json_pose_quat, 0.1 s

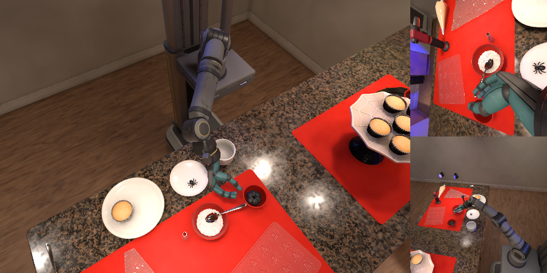R 633 -304 127, 84 49 -23, 7 -52 -85, 19, tips 12 24 105, 18 55 106, 3 55 105. Camera 786 -526 821, -44 30 -85, 55 84 2
{"arm": {"position": [0.633, -0.304, 0.127], "rotation": [0.443, -0.756, 0.209, -0.434], "gripper": 0.019, "thumb": [0.012, 0.024, 0.105], "index": [0.018, 0.055, 0.106], "middle": [0.003, 0.055, 0.105]}}

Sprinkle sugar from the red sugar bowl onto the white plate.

{"arm": {"position": [0.628, -0.303, 0.123], "rotation": [0.463, -0.711, 0.309, -0.429], "thumb": [0.012, 0.024, 0.104], "index": [0.018, 0.055, 0.105]}}
